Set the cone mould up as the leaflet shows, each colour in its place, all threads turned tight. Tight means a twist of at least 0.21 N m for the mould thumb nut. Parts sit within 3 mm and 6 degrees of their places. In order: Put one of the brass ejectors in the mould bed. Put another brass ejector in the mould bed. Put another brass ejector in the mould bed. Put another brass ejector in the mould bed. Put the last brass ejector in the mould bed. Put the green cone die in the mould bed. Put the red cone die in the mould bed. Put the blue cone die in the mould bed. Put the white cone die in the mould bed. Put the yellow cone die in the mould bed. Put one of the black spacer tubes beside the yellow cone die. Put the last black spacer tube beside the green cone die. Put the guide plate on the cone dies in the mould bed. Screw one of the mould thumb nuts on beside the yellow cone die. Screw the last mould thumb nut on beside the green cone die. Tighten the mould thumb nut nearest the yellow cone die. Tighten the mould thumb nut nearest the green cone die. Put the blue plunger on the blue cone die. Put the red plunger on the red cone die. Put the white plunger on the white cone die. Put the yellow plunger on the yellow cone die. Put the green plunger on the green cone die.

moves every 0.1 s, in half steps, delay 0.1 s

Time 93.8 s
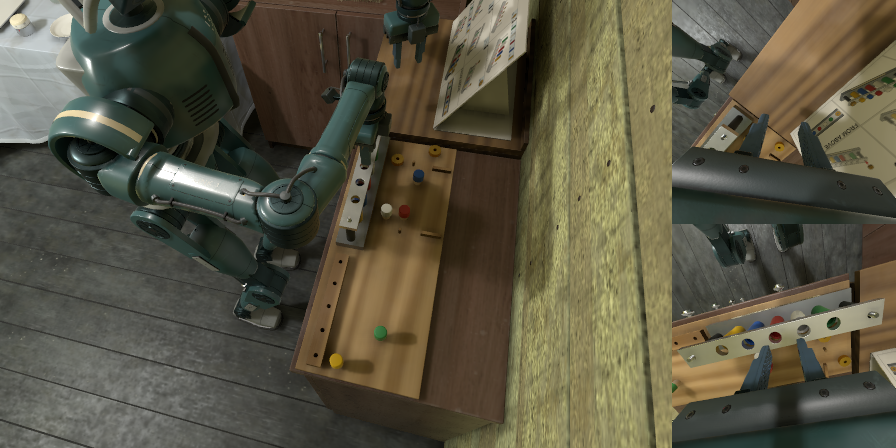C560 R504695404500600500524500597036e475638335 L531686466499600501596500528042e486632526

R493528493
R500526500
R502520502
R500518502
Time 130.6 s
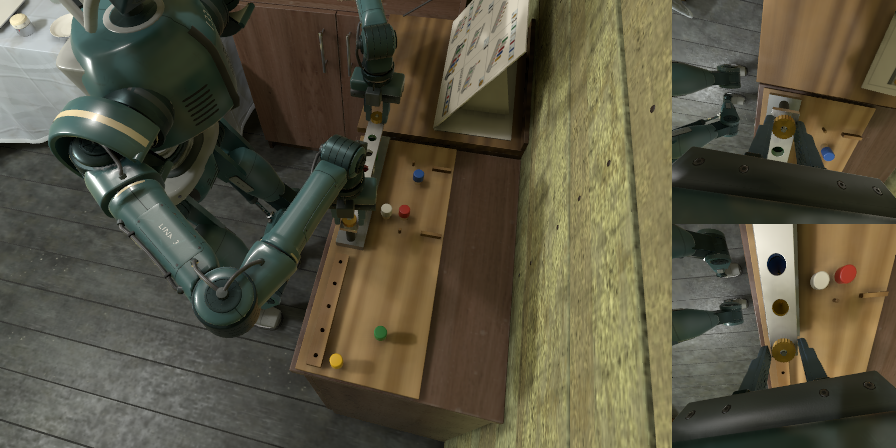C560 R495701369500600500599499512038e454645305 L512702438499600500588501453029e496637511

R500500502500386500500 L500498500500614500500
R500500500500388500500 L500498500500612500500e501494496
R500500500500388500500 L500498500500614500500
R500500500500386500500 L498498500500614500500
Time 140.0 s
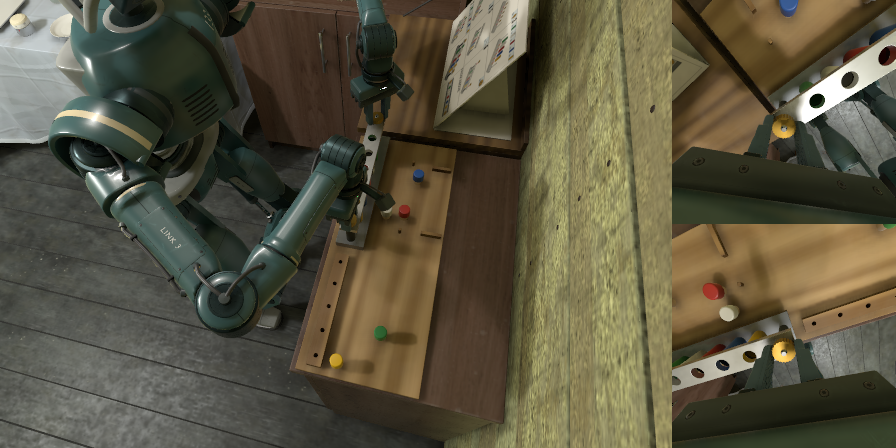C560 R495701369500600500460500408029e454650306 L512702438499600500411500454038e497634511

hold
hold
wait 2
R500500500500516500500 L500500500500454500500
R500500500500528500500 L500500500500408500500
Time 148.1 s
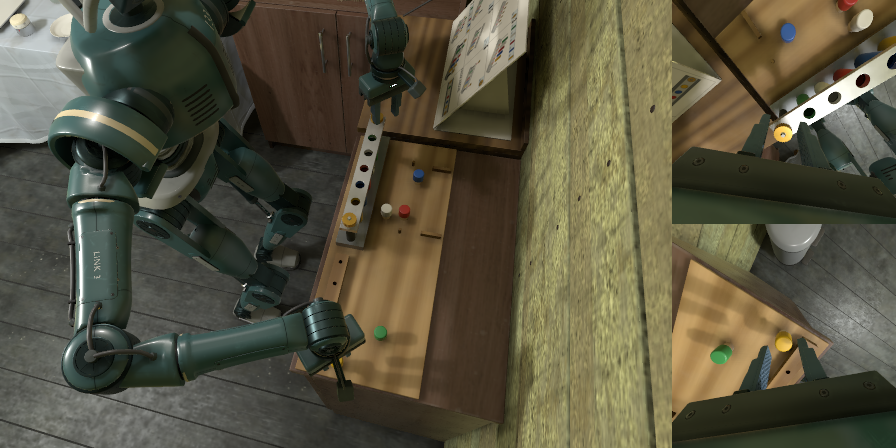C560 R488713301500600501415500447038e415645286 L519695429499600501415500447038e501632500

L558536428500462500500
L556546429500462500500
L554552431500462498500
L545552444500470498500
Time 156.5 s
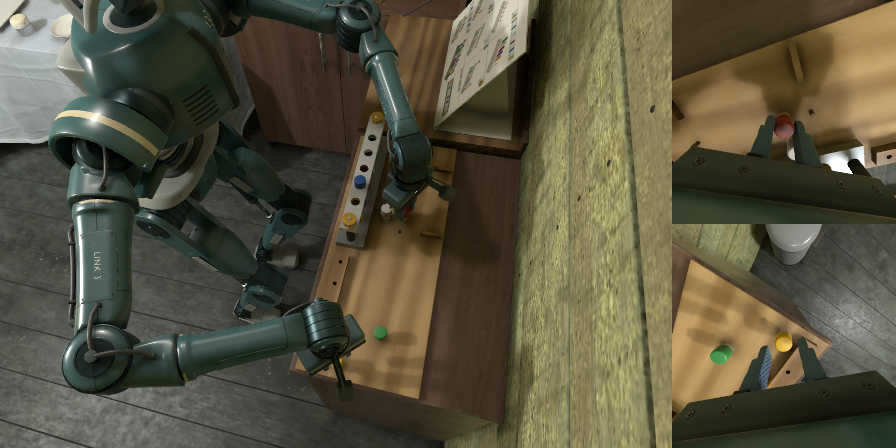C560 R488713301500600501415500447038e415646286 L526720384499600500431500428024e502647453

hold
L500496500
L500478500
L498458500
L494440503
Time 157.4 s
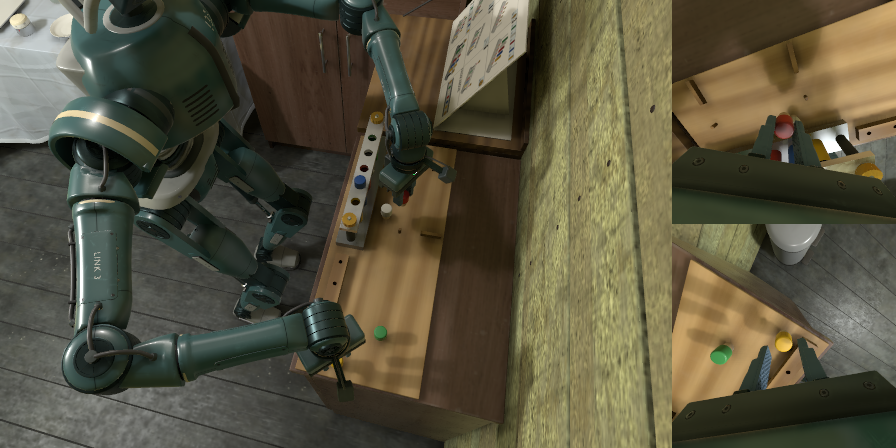C560 R488713301500600501415500447038e415646286 L523705386500600500429500430024e505639458

L444446551502518502500
L438462556500520502500
L440476556500520502500
L449490545500518500500
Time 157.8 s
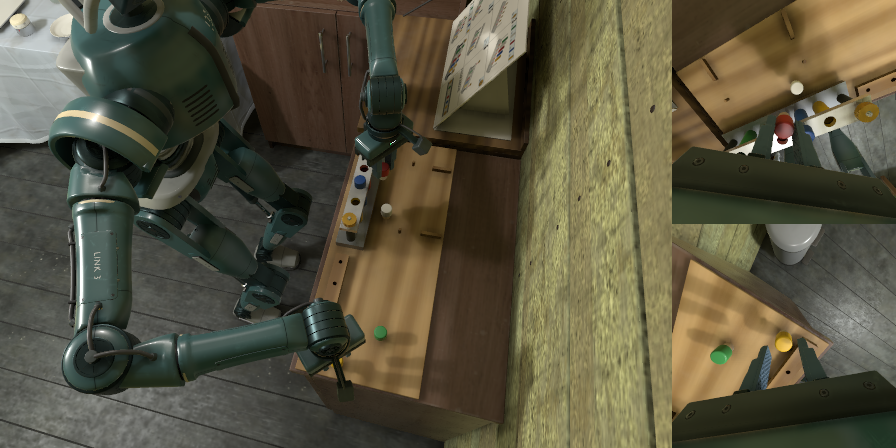C560 R488713301500600501415500447038e415646286 L512693396500600500420500440024e506632471

L462504533502514502500
L480520519502508502500
L493526507
L500520500
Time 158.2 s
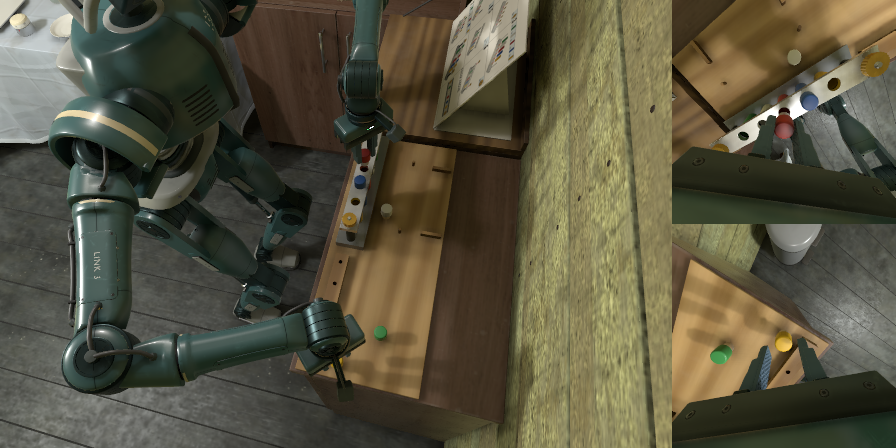C560 R488713301500600501415500448038e415646286 L503694404499600501414500448024e506633478

hold
hold
hold
L498502500
L498504500498500500500
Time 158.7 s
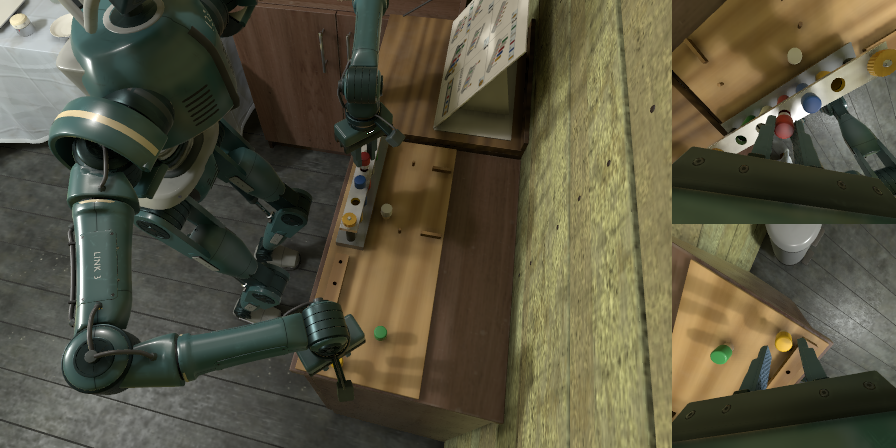C560 R488713301500600501415500447038e415646286 L504696404499600501414500448024e506633478

L500508500
L500514500
L500522500
L500528498
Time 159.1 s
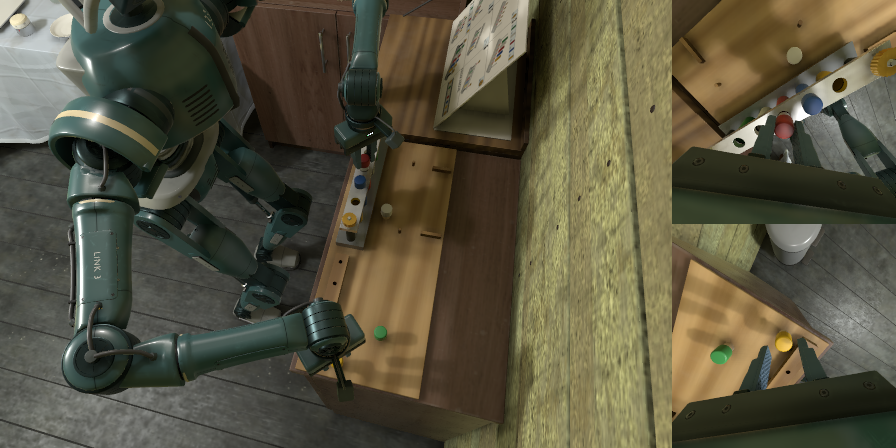C560 R488713301500600501415500447038e415646286 L503698404499600500414499448024e506634478

L500522500
L500512500
hold
hold
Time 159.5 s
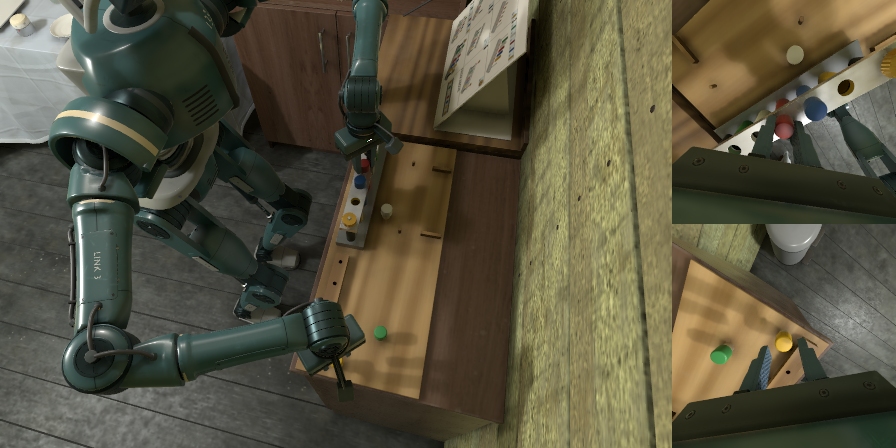C560 R488713301500600501415500447038e415646286 L503702404499600500414499448024e506637478

hold
L500500500500500500511
hold
hold
hold
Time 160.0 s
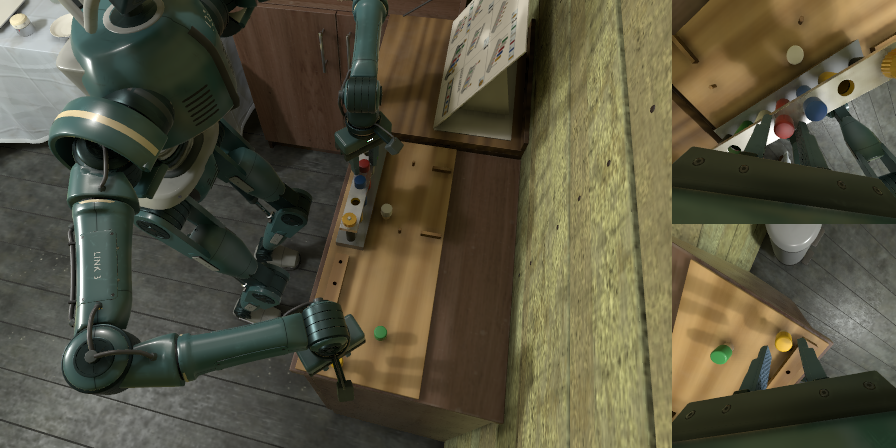C560 R488713301500600501415500447038e415646286 L503702403499600500414499448035e506637478

L500490500
L500472500e502476500
L504460498500498500503e500472500
L507460491
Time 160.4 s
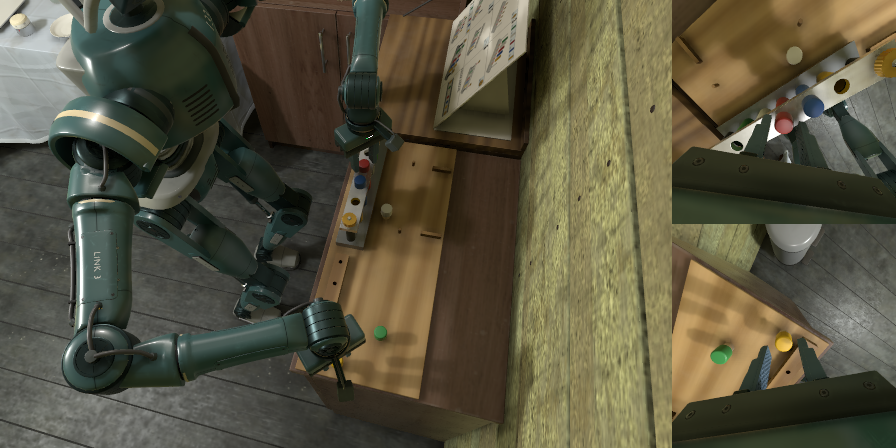C560 R488713301500600501415500447038e415646286 L503698403499600500414499448035e506635478

L515472476500496500500
L529482454500492500500
L535502443502488500500
L539520439500488500500
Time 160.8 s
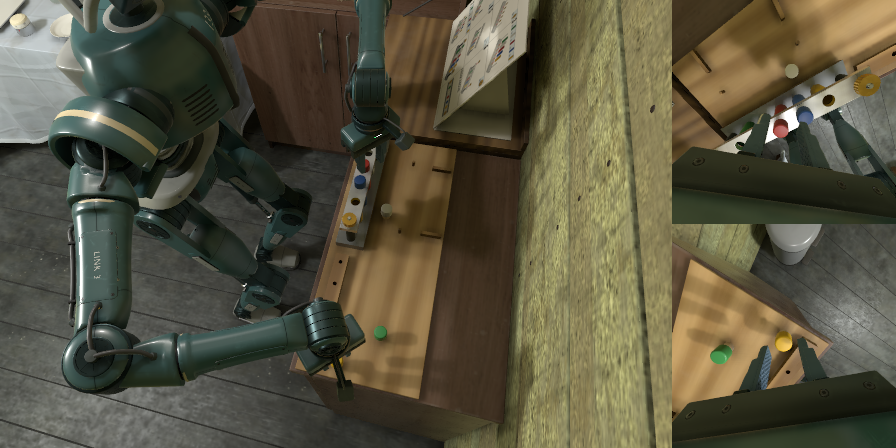C560 R487713301500600501415500447038e415646286 L509694395499600501418500443038e506632470

L534538445500488500500
L527554458500492498500
L519562473500494498500
L512564482
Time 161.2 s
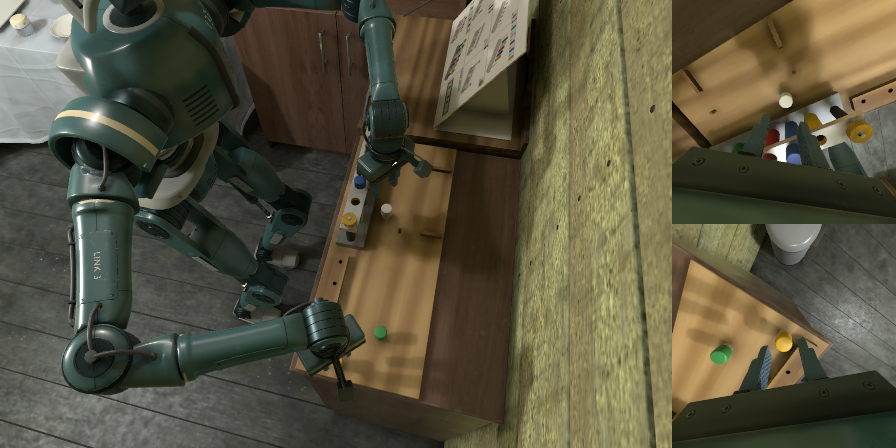C560 R488713301500600501415500447038e415646286 L514702386499600501421500438038e505636461

L507556491
L501544496
L500526498
L500512500
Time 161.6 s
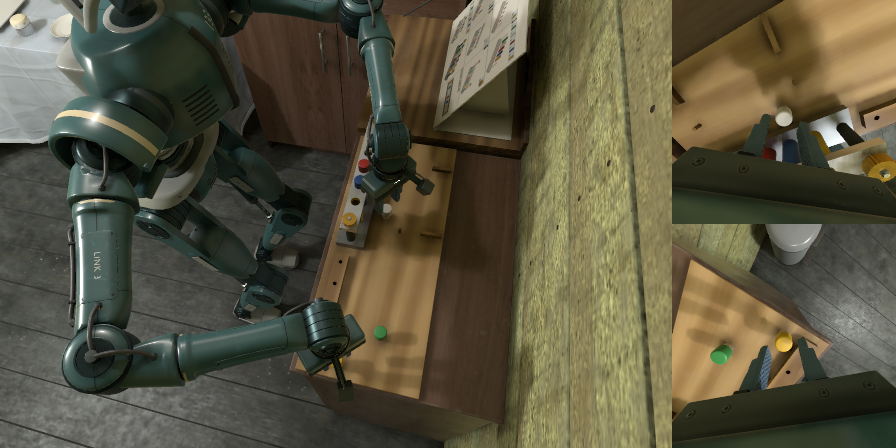C560 R488713301500600501415500447038e415646286 L515713385499600501422500438038e504642457

hold
hold
hold
L500516500
L500534502
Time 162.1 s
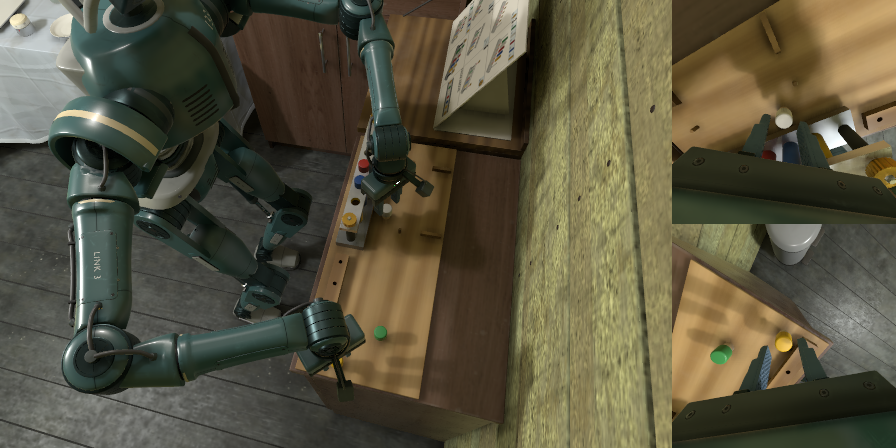C560 R488713301500600501415500447038e415646286 L516715385500600501422500438038e504644457

L500534502
L500520500
hold
L500504500
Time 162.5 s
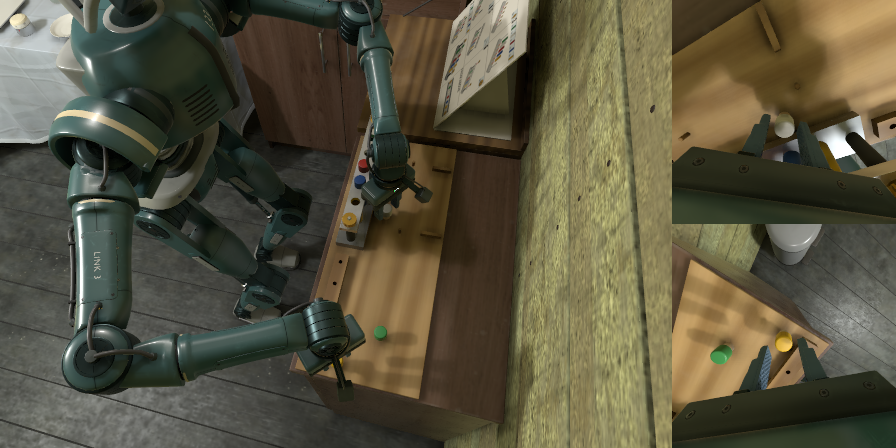C560 R488713301500600501415500447038e415646286 L515720385500600501422500438038e504646456

L500502500500498500462
hold
hold
hold
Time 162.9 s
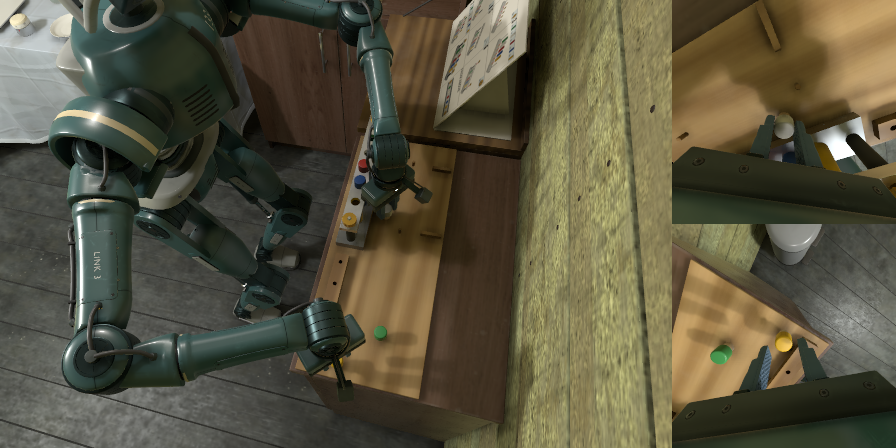C560 R488713301500600501415500447038e415646286 L515720385500600501422500437025e503646456

hold
hold
L500496500
L500476502
L499452504
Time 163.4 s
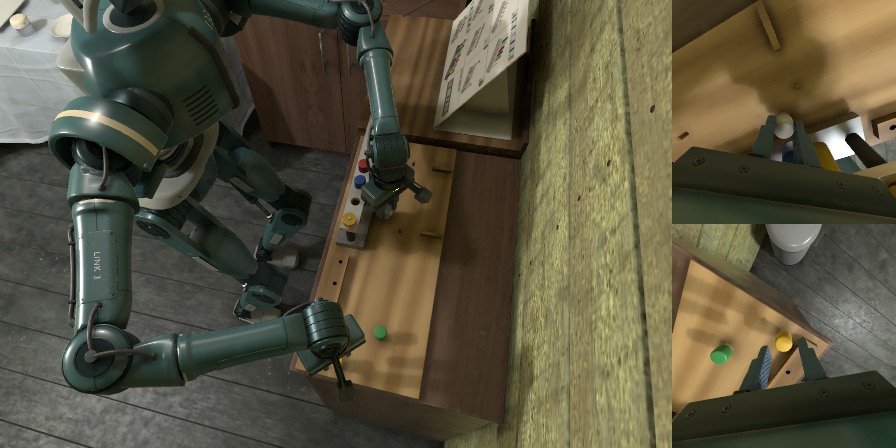C560 R488713301500600501415500447038e415646286 L515720385500600501422500437024e503646456

L496426513500502500500
L495406521500504500500
L490402533500504502500
L485404544500506502500
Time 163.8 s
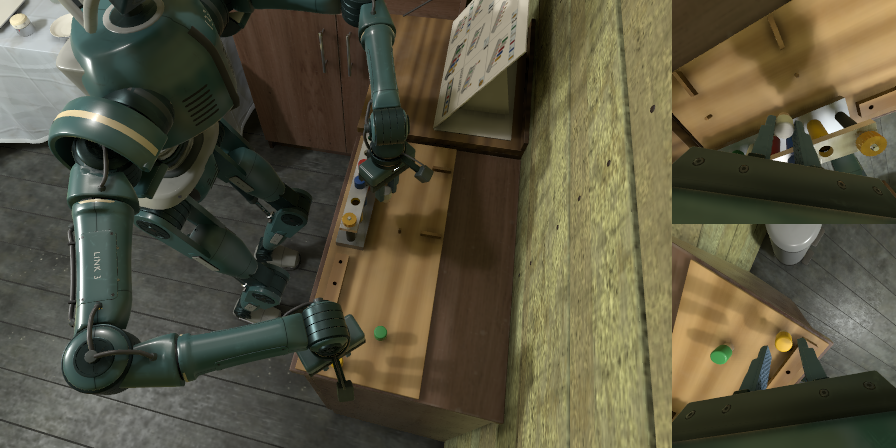C560 R488713301500600501415500447038e415646286 L515703388500600500421500438024e505639461

L481420559500508500500
L477440571500510500500
L474472580502510502500
L474498582502510502500
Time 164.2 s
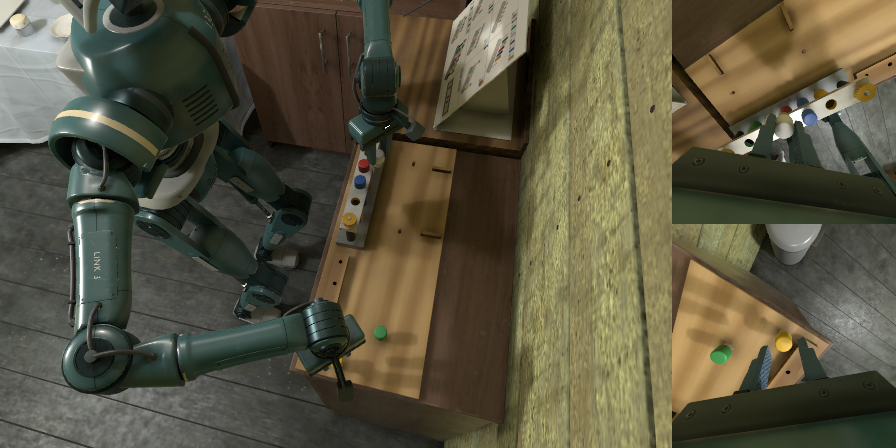C560 R488713301500600501415500447038e415646286 L510687403500600500417500444024e506629478

L478524567500508500500
L484538548500506500500
L491540525
L499532508
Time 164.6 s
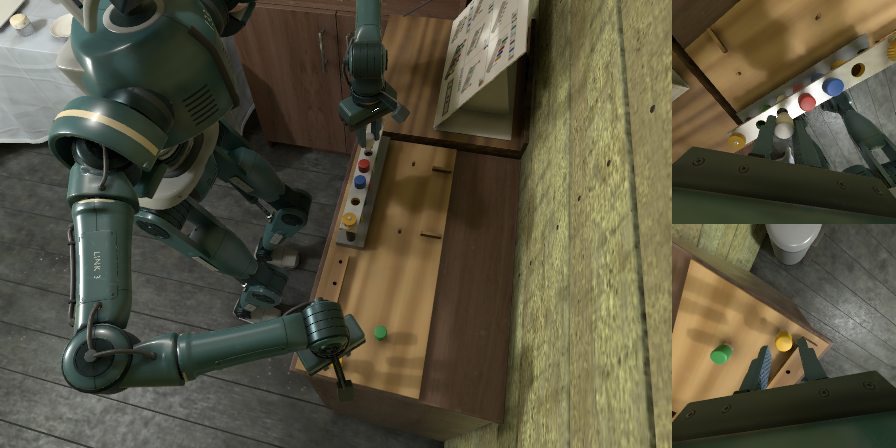C560 R488713301500600501415500447038e415646286 L506694414500600500415500448024e505632489

L500518500
hold
hold
L500500500
L500502500
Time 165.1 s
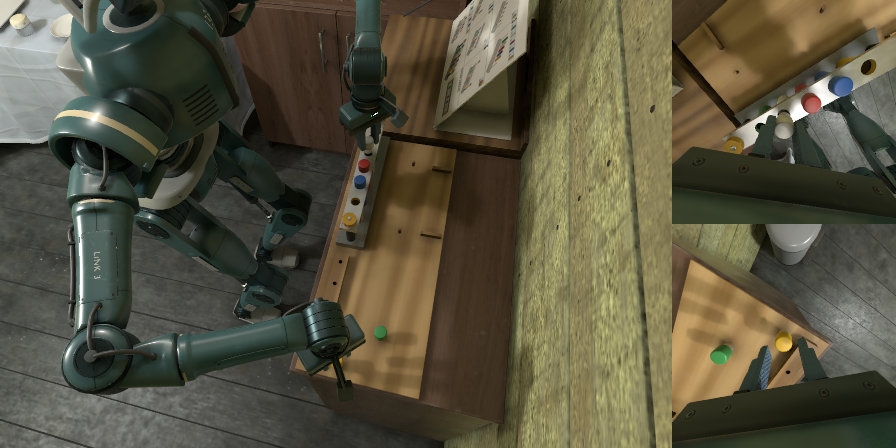C560 R488713301500600501415500447038e415646286 L506696414500600500415500448024e505633489

L500506500
L500514500
L500524500500502500500
L500532500
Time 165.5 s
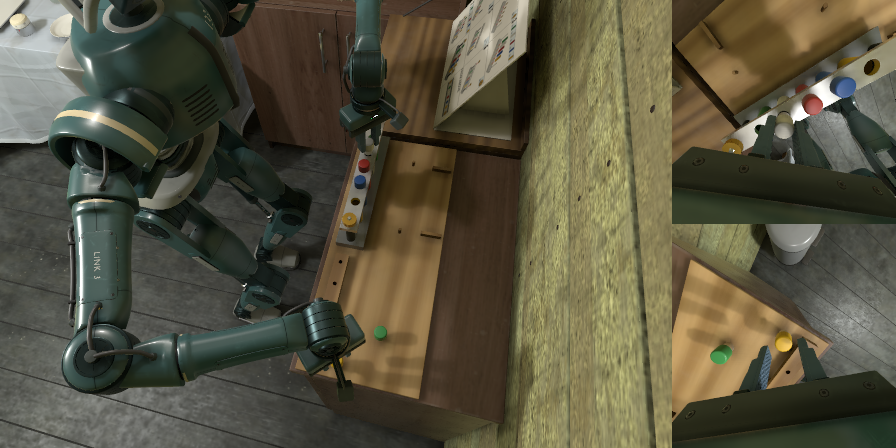C560 R488713301500600501415500447038e415646286 L506699415499600500414500448024e505635489

L500524500500500500500
L500512500e501496494
Re498504500 L500504500e502494498
hold
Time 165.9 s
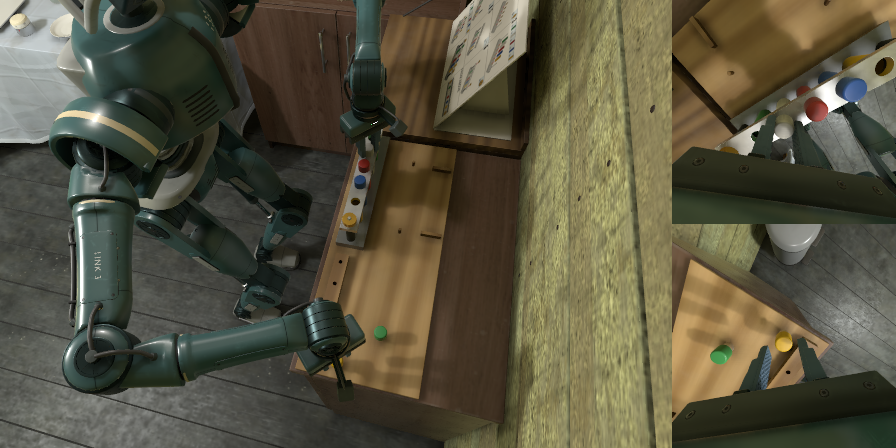C560 R487713301500600501415500448038e415646286 L506702414500600501414500448024e505635488

hold
hold
R502492500 L500502500500500500511
R502488500498502500500
R502496500
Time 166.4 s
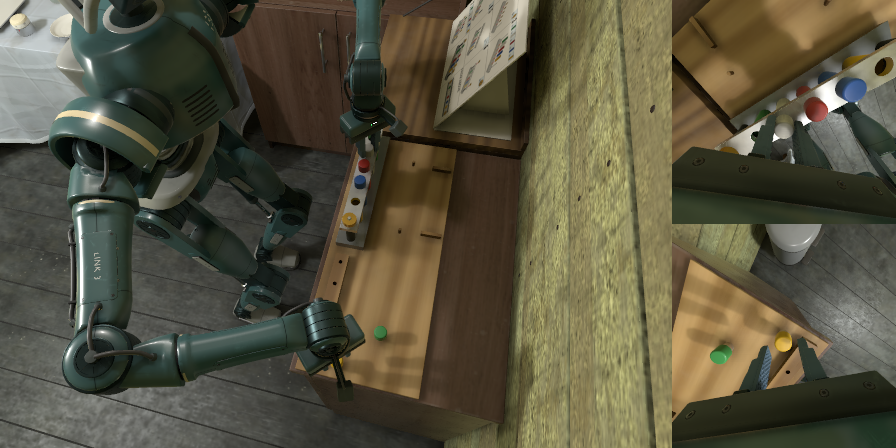C560 R488713301500600501415500448038e415646286 L506702414500600500414500448027e505636488

R500510500 L500496500
L500476500
R500504500 L500454502500498500525
L500448516500494500500
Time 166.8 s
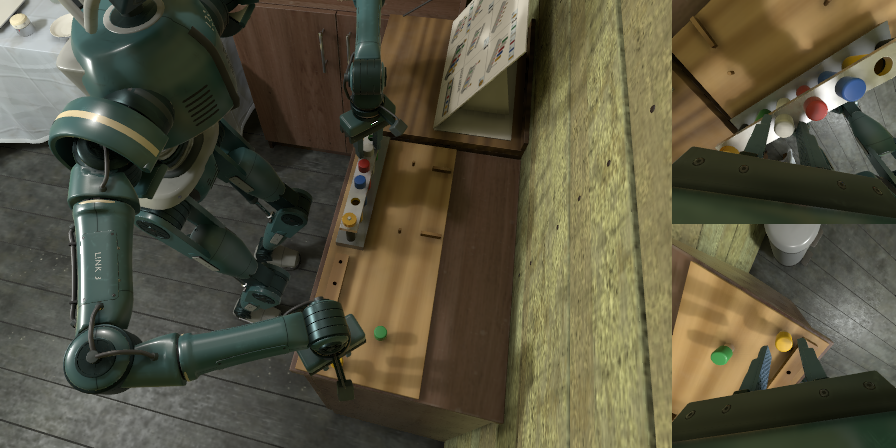C560 R488713301500600500414500448038e415646286 L506699414500600500415500448039e505633489

L498454536500488500500
L499460561500480500500
L498466579500474500500
R500500500 L497476593500468500500
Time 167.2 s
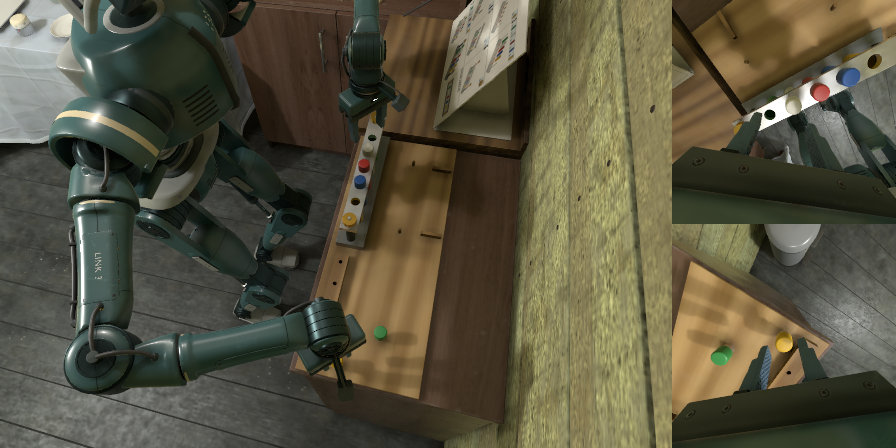C560 R488713301500600500414500448038e415646286 L506690422500600500419500441060e503630496

L498482601500466500500
L499488607500464502500
L497492605502464502500e437494590
L498496599502466500500
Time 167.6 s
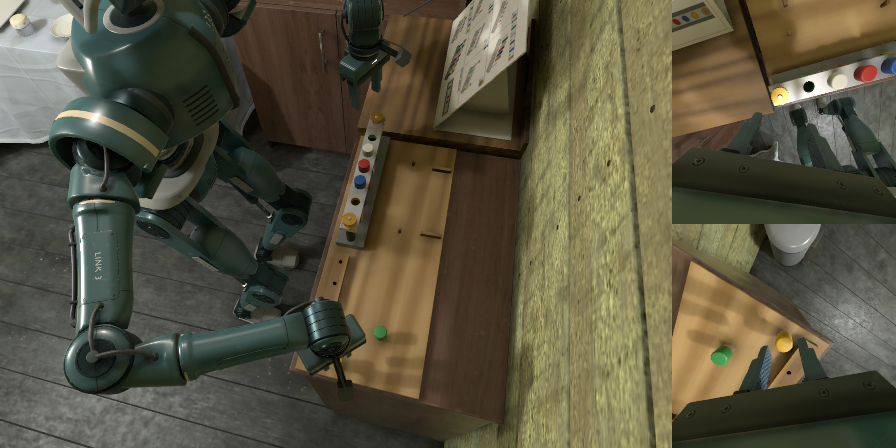C560 R488713301500600500414500448038e415646286 L505686443500600500436499423060e493629517

L499498589500470500500
L499502573500476502500
L498502553502482502500
L499500526502490500500
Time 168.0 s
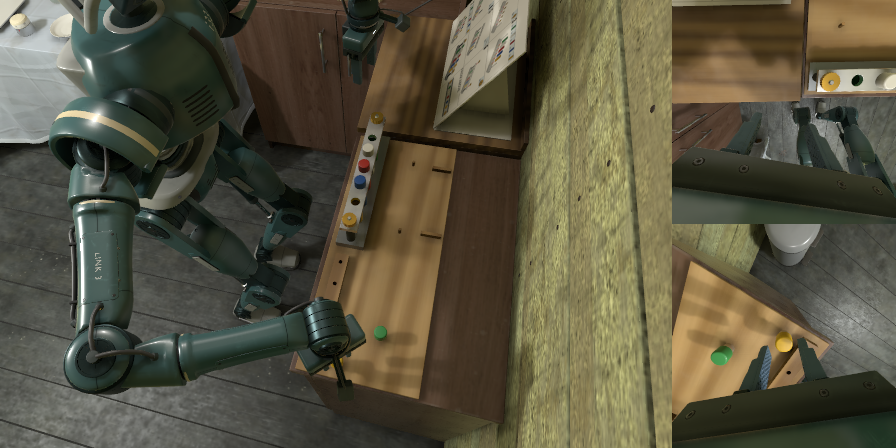C560 R488713301500600500414500448038e415646286 L505686462499600500455499411060e479630532

L499500508
hold
hold
R500518500
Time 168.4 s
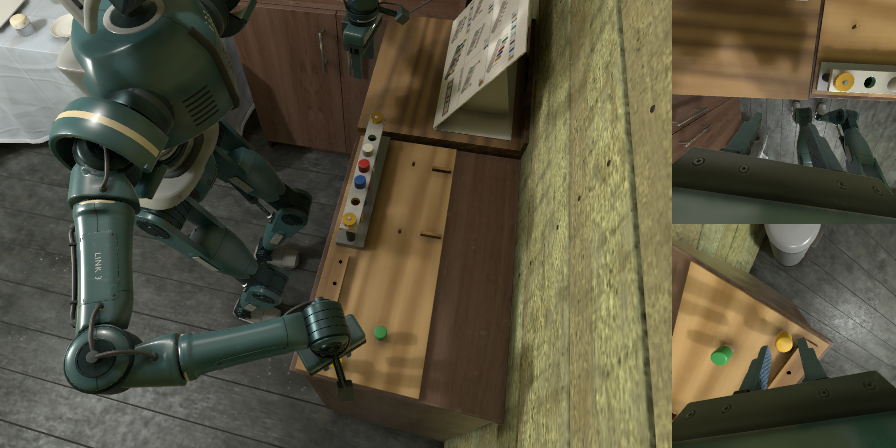C560 R488713301500600500414500448038e415646286 L505686465500600500459500409060e476630534

R500536500502498500500
R498536500
R500522500500500500500
R500510500
